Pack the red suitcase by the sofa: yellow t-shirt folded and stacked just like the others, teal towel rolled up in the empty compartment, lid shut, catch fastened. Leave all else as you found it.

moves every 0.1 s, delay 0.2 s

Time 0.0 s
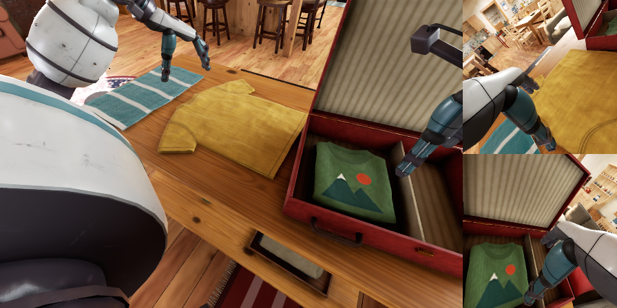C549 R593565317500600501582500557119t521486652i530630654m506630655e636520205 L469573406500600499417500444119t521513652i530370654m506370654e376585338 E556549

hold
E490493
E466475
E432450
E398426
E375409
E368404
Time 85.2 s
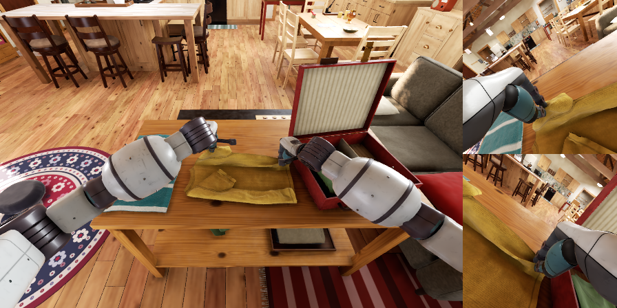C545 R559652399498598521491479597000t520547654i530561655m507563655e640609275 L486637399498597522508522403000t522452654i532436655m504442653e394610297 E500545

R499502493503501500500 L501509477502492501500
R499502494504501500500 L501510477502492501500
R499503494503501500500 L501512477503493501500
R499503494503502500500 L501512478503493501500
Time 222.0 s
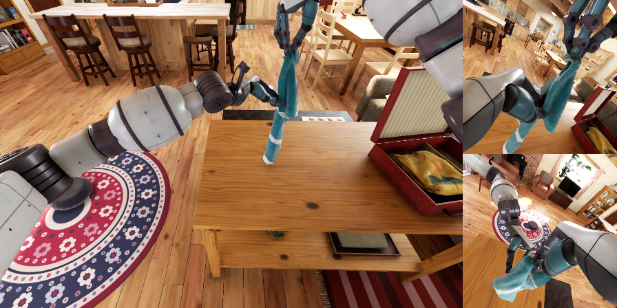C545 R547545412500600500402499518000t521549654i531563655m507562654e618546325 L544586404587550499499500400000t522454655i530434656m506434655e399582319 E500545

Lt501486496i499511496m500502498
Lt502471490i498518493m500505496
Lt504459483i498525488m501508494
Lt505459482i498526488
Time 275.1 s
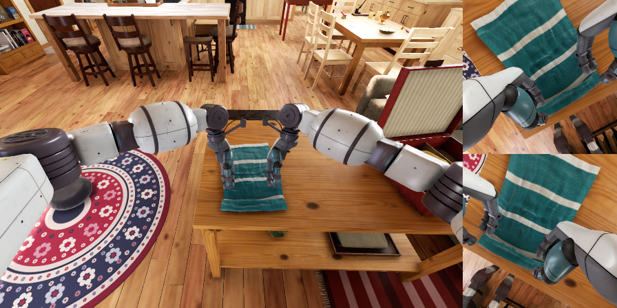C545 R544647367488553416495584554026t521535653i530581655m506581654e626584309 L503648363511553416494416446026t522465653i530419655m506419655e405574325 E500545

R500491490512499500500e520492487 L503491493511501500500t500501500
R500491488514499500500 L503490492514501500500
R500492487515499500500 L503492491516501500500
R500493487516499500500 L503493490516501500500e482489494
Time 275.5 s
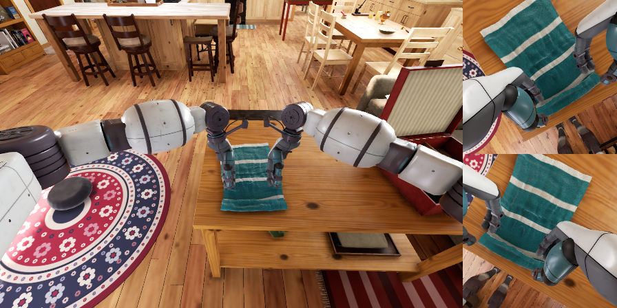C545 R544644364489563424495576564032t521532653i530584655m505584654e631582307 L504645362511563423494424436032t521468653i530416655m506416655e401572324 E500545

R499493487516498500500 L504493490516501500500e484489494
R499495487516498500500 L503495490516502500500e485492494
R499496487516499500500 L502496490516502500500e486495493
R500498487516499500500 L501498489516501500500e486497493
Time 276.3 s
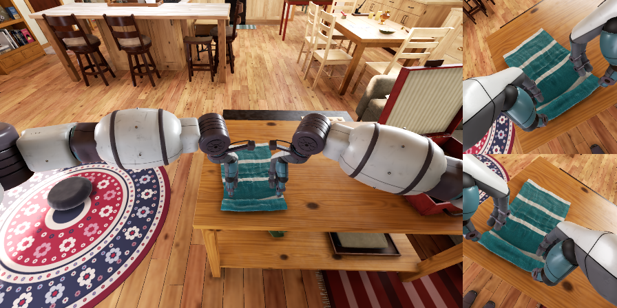C545 R544642356492592461492538592032t521532653i530584655m506584654e649578289 L506642355508592461491462408032t521468653i530416655m506416655e388566318 E500545

R500506487516500500500 L500506488516500500500e492508492
R500508487516500500500 L500508487516500499500e493512491
R500511487516500500500 L500511487516500500500e495515492
R499511488516500500500 L500512488516500500500e497517492
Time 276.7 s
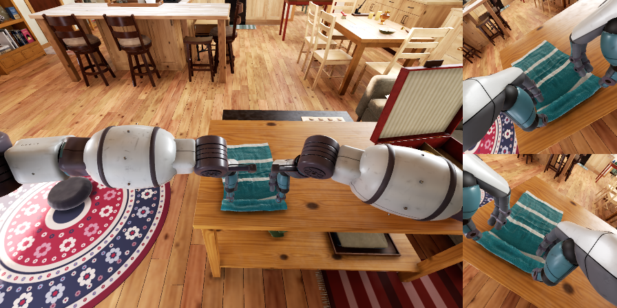C545 R545644352492598483492517598032t521532653i530584655m505584654e654580281 L506645351508598483491484402032t521468653i530416655m506416655e384569314 E500545

R500513489516500500500 L500513489516500500500e498519492
R500515490516500500500 L500515489516500500500e499522491
R500516491515499500500 L500516491516500500500e500522491
R500516493512500500500 L500516494512500500500e501519493
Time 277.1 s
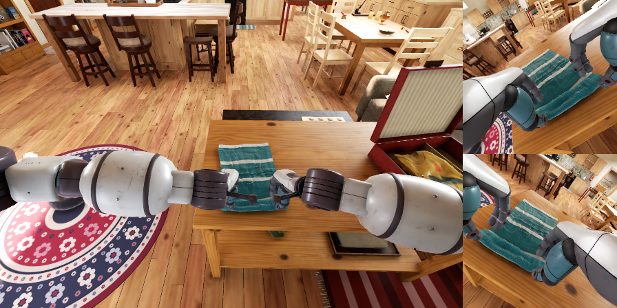C545 R544649348492600505492494600032t521532653i530584655m505584654e657584272 L506650348509600505491506401032t521468653i530416655m506416655e383577311 E500545

R500516495508500500500 L500517496508500500500e502516494
R500513498505500500500 L500513498505500500500e502511496
R500509500503500500500 L500509499
L499505500501500500500
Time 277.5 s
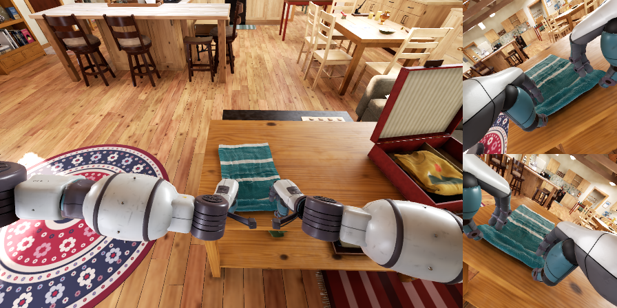C545 R544654347492598517492482598032t521532653i530584655m505584654e658588268 L506655346509598517490518402032t521468653i530416655m506416655e384582309 E500545

R500502499 L500502500
hold
hold
hold
R500501500 L500501500
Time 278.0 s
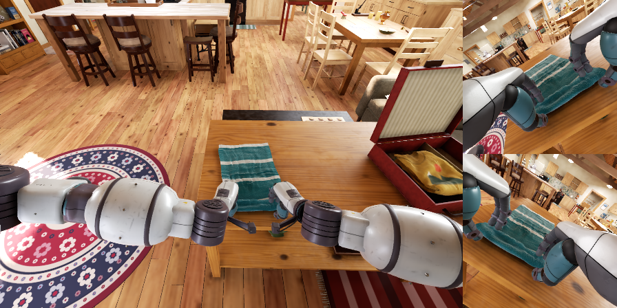C545 R544656347492598519492480598032t521532653i530584655m506584654e658589267 L506657346509598519490520402032t521468653i530416655m506416655e384584308 E500545

R500502501 L500502500
R500504501 L500503500
R500504501 L500504500
R500505501 L500505500
R500505502 L500506500
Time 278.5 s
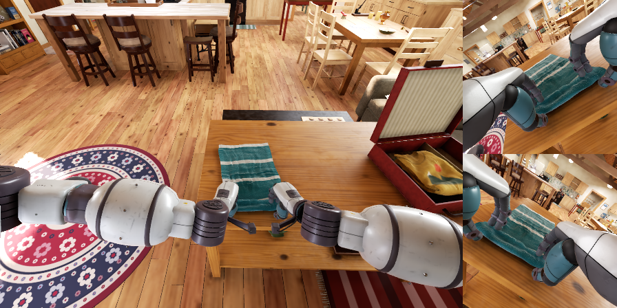C545 R544657347492598519492481598032t521532653i530584655m506584654e658589267 L506658346509598519490520402032t521468653i530416655m506416655e384585308 E500545

R500506502 L500505500
R500505502 L500505500
R500505501 L500504501
R500504501 L500504501
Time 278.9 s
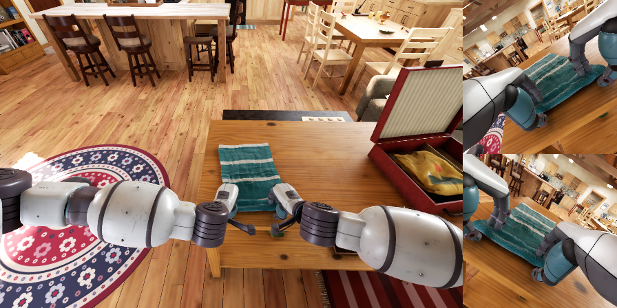C545 R544659348492598519492481598032t521532653i530584655m506584654e657590267 L506660346509598519490520402032t521468653i530416655m506416655e385586307 E500545

R500503501 L500503500
L500504500
hold
Lt500502500
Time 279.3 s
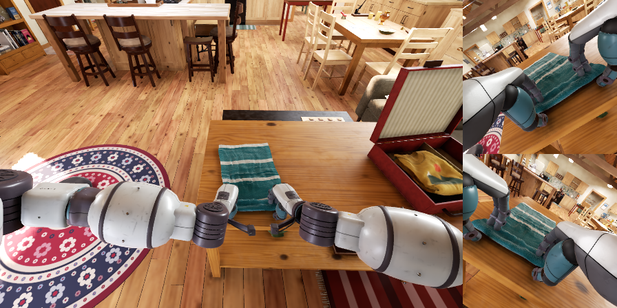C545 R544660348491598519492481598032t521532653i530584655m506584654e657591267 L506661346509598519490519402031t521467653i530416655m506416655e385586308 E500545

R500503501
Rt500499501 Lt501502500
Lt501503501
R500503502501500500500t500503500i500496500m500496500 L500503502t500498501i500504500m500504500
R499504503502500500500t500505500i500494500m500495500 L500503503502500500500t500497501i500505500m500505500
R499504504i500494500m500495500 L500503504t500496500i500505500m500506500
R500503504502500500500t500505500i500494500m500495500 L500503504503500500500t500494500i500505500m500506500
R500503504503500500500t500504500i500494500m500495500 L500503505t500494500i500505500m500506500e502500502
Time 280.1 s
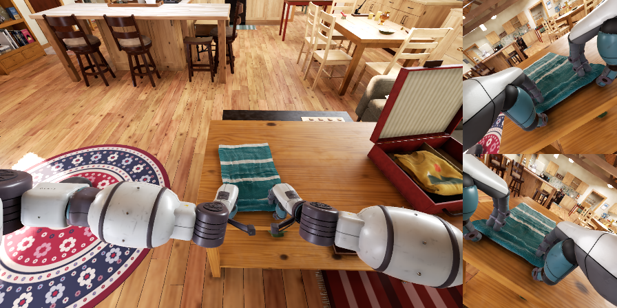C545 R544660349491598519491480598027t521533653i530581655m506582655e657591267 L506661347509598519490520402028t521467654i530419655m506419655e385586308 E500545

R500502504t500504500i500494500m500495500 L500502504502500500500i500506500m500506500
R500502504502500500500t500504500i500494500m500495500 L500502504502499500500t500495500i500506500m500506500
R500502504502500500500t500504500i500494500m500495500 L500502504503499500500t500495500i500506500m500506500
R500501503503500500500t500504500i500493500m500495500 L500502503t500494499i500507499m500506499
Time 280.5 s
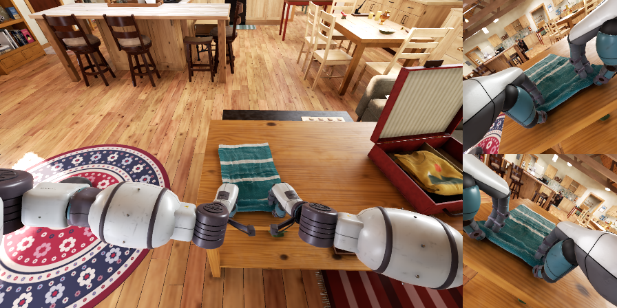C545 R544660350491597522491477597014t521539653i530573655m506575654e657591267 L506660348509597522490523403015t522461654i530425655m506426655e385586308 E500545

R500501503t500504500i500493499m500495500 L500501503502500500500t500494499i500506499m500507499
R500501503502500500500t500505500i500493499m500495500 L500501503502500500500t500498499i500506500m500504499
R500501504502500500500t500506500i500494499m500495500 L501501503502500500500i500505500m501502499
R500501503502500500500t500506500m500494500 L501501503502500500500i500506499
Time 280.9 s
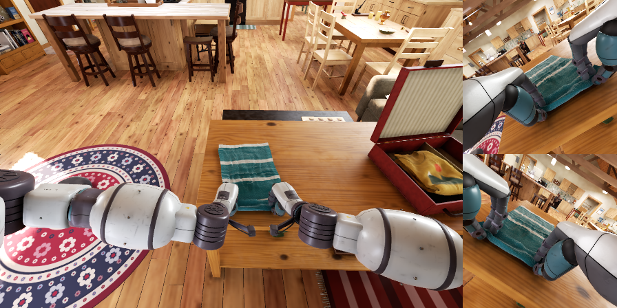C545 R544660351491597525491475596004t522543654i530566655m506569655e656592266 L506660349509596525491526404007t522459654i530432655m505430656e385587308 E500545

R500501503502500500500t500503499i500496499m500494499 L500501503502500500500t500491498i500505498m501505498
R500501503502500500500t500505498i500497499m500498499 L500501503502500500500t502478493i499512495m500510496
R500501504502500500500t501518494i499489496m501495497 L500501503502500500500t503466487i499519491m501514494
R500501503t502531489i499481492m501492496 L501501503t504463484i499522489m501515492
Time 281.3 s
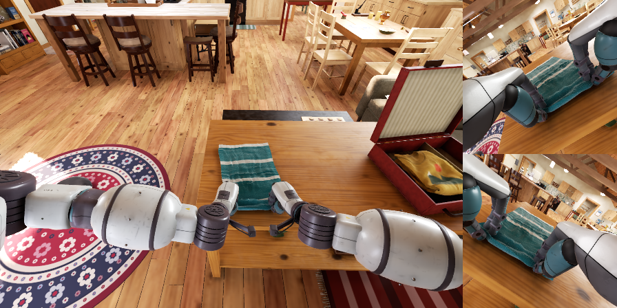C545 R544659352491596527491472596000t522544654i530563655m505564655e656593266 L506660350509596527491528404006t522459654i530436655m506430656e385588307 E500545

Rt504539483i498475488m501489494 Lm501514493
Ri500474488 Lt504464485
hold
Rt505532485
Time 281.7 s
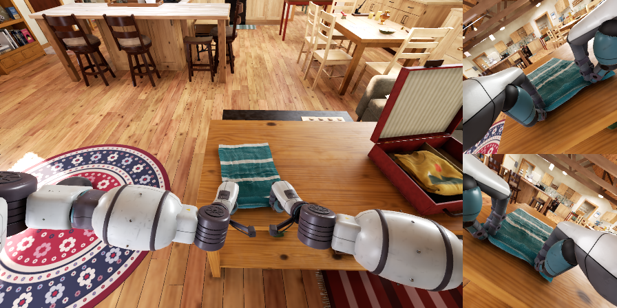C545 R544659353491595529491471595000t520551652i528561654m506562654e656593266 L506660351509595529491529405003t521457653i528436654m505432655e386588307 E500545

Li501523489
Lm502514493
Lt504464485
hold
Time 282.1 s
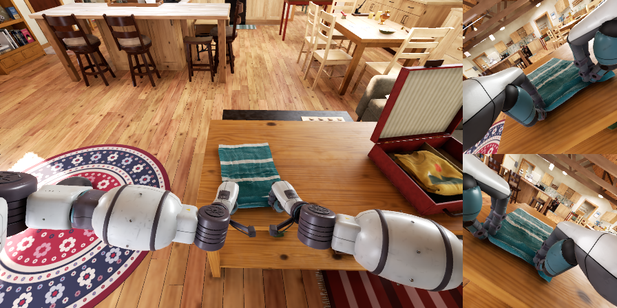C545 R544660353491595529491471595000t520553652i530562655m506558651e656593266 L506660351509595529491529405003t522457653i529436654m505432655e386588307 E500545

Rt505530486
R500500500t504518492i499490496m500503500
R500498500t502494499i500508500m499518503 Li499524489m500508496
R500497501499500500500t501477502i501522500m500524504e500496504
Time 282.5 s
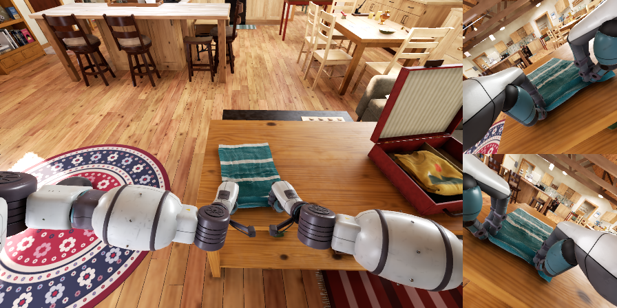C545 R544659353491595529491471595000t520553652i530563655m506559651e656593266 L506660351509595529491529405000t523456653i530435655m507438652e386588307 E500545

R500495501t500475502i500520500m499519502e500495505
R500494501498500500500t500481502i499518500m501515501 Lt504464485m500508496
R500494499497500500500
R500494500497500500500 Lt504463484i500525489
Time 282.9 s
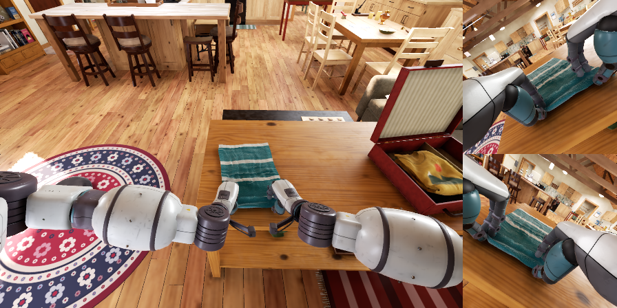C545 R544658353491596527491472596032t521530653i530584655m505582654e656591267 L506660351509595529491529405000t522456653i529435655m506438653e386588307 E500545

R500494500497500500500 Lm501508496
R500494501496500500500
R500494500495500500500 Lt504462484i500525488m501508496
R500494500494500500500
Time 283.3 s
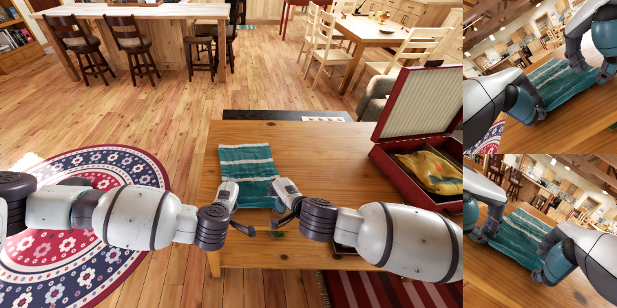C545 R544655353491597523491476597039t521528654i529587655m506588655e657590268 L506660351509595529491530405000t522457654i528436655m506439653e386588307 E500545

R501494500494500500500
R501496499494500500500 Li499526488m501508496
R500499499493500500500
R500500499494500500500
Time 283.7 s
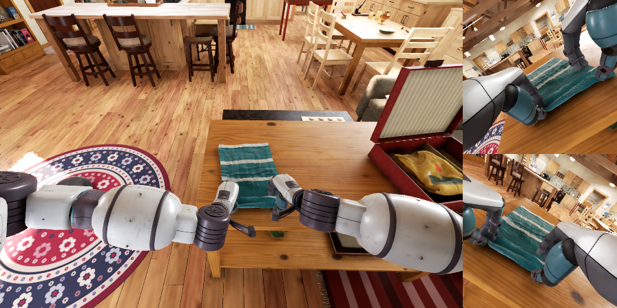C545 R544653352491598515491484598039t521528654i529587655m506588655e657587270 L506660351509595529491530405000t522457654i530436655m505440653e386588307 E500545

R500501500495500500500 Lt504461483m502508496
R501502499497500500500
R501502500498500500500
hold
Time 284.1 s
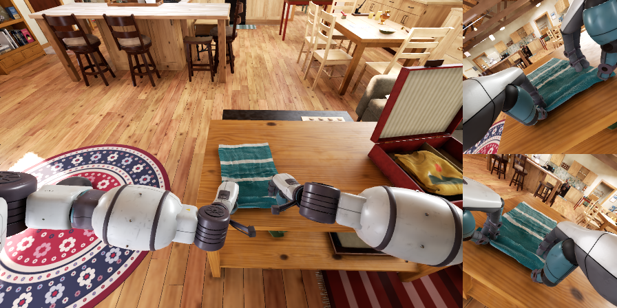C545 R544654351491599508491491599039t521528654i529587655m506588655e657586272 L506660351509595529491529405000t523457654i530436655m506440653e386588307 E500545

R500501500499500500500
hold
hold
hold
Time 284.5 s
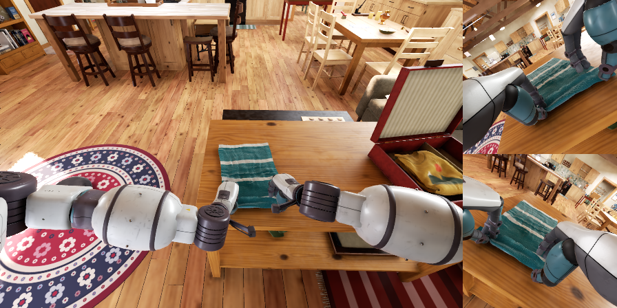C545 R544654351491599507491492599039t521528654i529587655m506588655e656586272 L506660351509595529491529405000t523457654i530436655m507440653e386588307 E500545

hold
R500502499
R500503498
R500505498
R500506498
R500507497
R500507498
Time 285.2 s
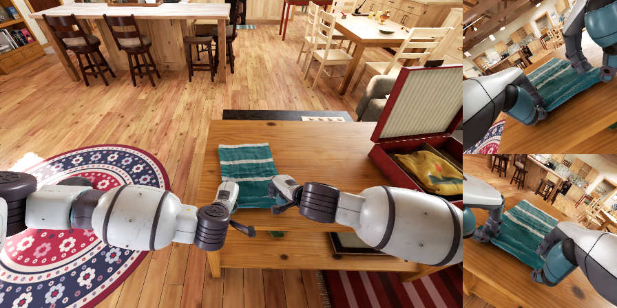C545 R544655351491599507491492599039t521528654i529587655m506588655e656587272 L506660351509595529491529405000t523457654i530436655m507440653e386588307 E500545

R500507499
R500507500
R500507499e499500501
R500506500
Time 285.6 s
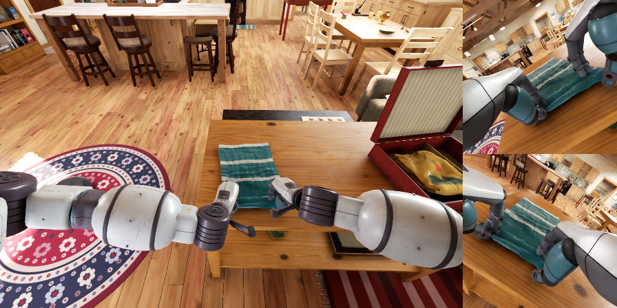C545 R544658350491599507491492599039t521528654i529587655m506588655e656588271 L506660351509595529491529405000t523457654i530436655m507440653e386588307 E500545

R500505500
R500505500
R500504500i501500500
Rm499500500
